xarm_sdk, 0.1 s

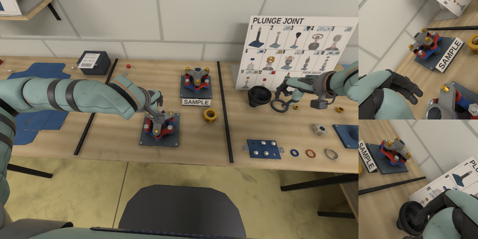R 459 -316 162, 0 0 -100, 94 34 0, 12, tips 12 22 105, 13 57 105, 6 36 62. L 414 101 137, 0 0 -100, -98 19 0, 46, tips 13 -9 105, 17 -70 106, 3 -66 105. Base. Camera 139 3 541, 51 4 -86, 6 -100 -1
right.set_servo_cartesian([458.7, -316.3, 162.5, 179.9, -0.2, 109.9])
right.set_gripper_position(128)
right.move_thumb(12.3, 21.7, 104.6)
right.move_index(12.6, 56.5, 105.2)
right.move_middle(5.6, 36.3, 61.9)
left.set_servo_cartesian([413.7, 100.5, 137.0, -179.9, -0.2, -101.1])
left.set_gripper_position(486)
left.move_thumb(12.6, -9.2, 104.9)
left.move_index(17.5, -69.7, 105.8)
left.move_middle(3.1, -65.9, 104.7)
base.move(0.0, 0.0, 0.0)

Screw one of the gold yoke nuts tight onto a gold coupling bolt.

right.set_servo_cartesian([458.6, -316.5, 162.5, 179.9, -0.2, 109.9])
right.set_gripper_position(126)
right.move_thumb(12.4, 21.6, 104.6)
right.move_index(12.6, 56.6, 105.7)
right.move_middle(5.6, 36.3, 61.4)
left.set_servo_cartesian([413.7, 100.4, 137.0, -179.9, -0.2, -101.1])
left.set_gripper_position(574)
left.move_thumb(12.6, 7.8, 103.9)
left.move_index(13.5, -87.7, 104.8)
left.move_middle(5.1, -36.9, 70.7)
base.move(0.0, 0.1, 0.0)
